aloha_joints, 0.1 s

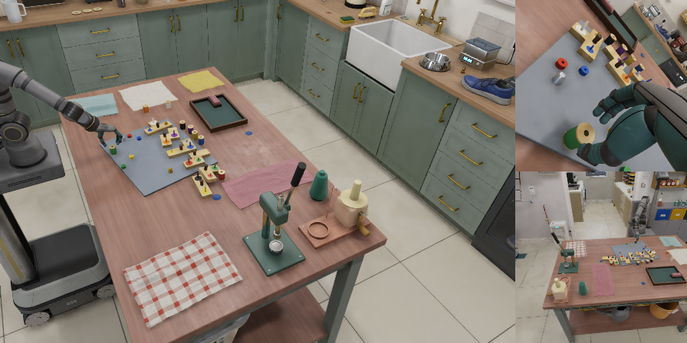R joints 13 -7 -25 131 39 29 -67, 385 -166 67, 0 0 -100, 100 -3 0, 37, tips 13 15 104, 20 64 105, 6 64 106. Torso joints 522. Base. Camera 243 -1625 1084, 39 65 -65, 88 -48 4
[0.229, -0.117, -0.430, 2.293, 0.689, 0.515, -1.168, 0.46, 0.013, 0.015, 0.104, 0.020, 0.064, 0.105, 0.006, 0.064, 0.106, 0.522, 0.000, 0.000, 0.000]

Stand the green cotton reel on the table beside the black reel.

[0.223, -0.101, -0.436, 2.300, 0.723, 0.501, -1.202, 0.46, 0.013, 0.015, 0.104, 0.020, 0.064, 0.105, 0.006, 0.064, 0.106, 0.522, 0.000, 0.000, 0.000]
